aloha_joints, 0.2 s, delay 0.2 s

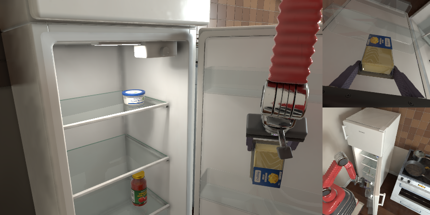R joints 27 36 140 36 -42 -5, 410 -322 726, 34 -62 -71, 86 51 -3, 92. Camera 119 317 1033, 75 -61 -27, -63 -77 -2
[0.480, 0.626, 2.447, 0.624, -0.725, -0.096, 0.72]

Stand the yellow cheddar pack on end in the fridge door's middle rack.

[0.506, 0.638, 2.410, 0.750, -0.664, -0.100, 0.63]
